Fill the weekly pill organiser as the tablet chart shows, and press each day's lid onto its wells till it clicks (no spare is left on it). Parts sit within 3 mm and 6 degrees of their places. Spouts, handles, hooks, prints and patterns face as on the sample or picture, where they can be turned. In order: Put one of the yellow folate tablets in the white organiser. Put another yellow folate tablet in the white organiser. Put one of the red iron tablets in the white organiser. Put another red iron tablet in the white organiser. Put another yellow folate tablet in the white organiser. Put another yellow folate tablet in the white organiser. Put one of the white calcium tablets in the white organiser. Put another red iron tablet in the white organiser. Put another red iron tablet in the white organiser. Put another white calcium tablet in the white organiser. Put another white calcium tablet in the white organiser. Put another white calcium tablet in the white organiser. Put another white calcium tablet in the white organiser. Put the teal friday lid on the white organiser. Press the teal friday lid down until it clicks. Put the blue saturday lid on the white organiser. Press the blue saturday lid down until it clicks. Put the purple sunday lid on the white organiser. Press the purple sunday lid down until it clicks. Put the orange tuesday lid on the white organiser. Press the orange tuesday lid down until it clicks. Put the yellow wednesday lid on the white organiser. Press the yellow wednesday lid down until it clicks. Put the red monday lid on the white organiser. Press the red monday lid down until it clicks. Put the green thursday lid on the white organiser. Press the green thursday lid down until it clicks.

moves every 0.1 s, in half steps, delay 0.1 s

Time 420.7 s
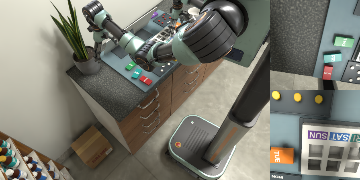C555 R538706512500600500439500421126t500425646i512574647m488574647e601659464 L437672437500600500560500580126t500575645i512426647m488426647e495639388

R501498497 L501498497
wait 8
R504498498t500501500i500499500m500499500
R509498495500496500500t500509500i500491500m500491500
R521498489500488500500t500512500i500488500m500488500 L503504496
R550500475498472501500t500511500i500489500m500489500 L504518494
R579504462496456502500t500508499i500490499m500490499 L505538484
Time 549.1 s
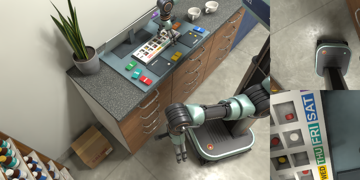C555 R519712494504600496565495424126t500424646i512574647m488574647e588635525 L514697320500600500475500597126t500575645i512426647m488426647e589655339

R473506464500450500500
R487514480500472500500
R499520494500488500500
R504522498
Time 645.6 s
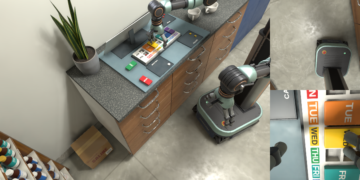C555 R507708480503600498428503570083t500450645i512550647m488550647e580655511 L564697353500600500458500591126t500575645i512426647m488426647e635655386

R545498390502476504500
R547496382502474504500
R545496394504476503500
R532498426503482501500
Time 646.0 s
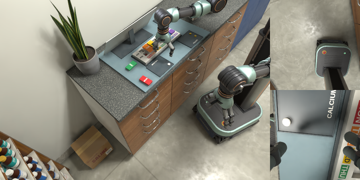C555 R516708457501600499417501556083t500450645i512550647m488549647e588656489 L564697353500600500458500591126t500575645i512426647m488426647e635655386

R519498459501490502500
R507500487
hold
hold
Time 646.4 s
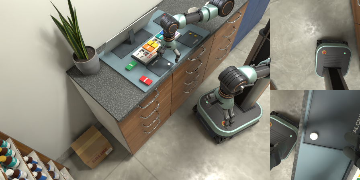C555 R519708448500600500413500550083t500450645i512550647m488549647e590655484 L564697353500600500458500591126t500575645i512426647m488426647e635655386

R501498502
hold
hold
hold
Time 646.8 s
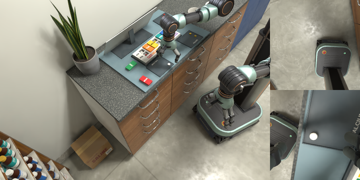C555 R519708448500600500413500550083t500450645i512550647m488549647e590655485 L564697353500600500458500591126t500575645i512426647m488426647e635655386

R500500500
hold
hold
hold
B502502499
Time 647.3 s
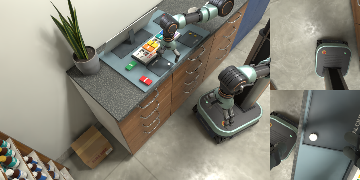C555 R519709448500600500413500550083t500450645i512550647m488549647e590655484 L564697353500600500458500591126t500575645i512426647m488426647e635655386

B510507495
B521515489
B532523483
B540529479
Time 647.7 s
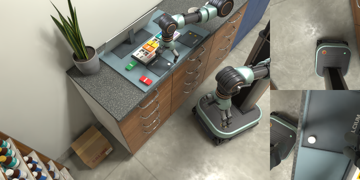C555 R516708446500600500415500552083t500450645i512550647m488549647e588655481 L559696350500600499460500592126t500575645i512426647m488426647e631655382

B548534476
B553537473
B555539472
B552537473
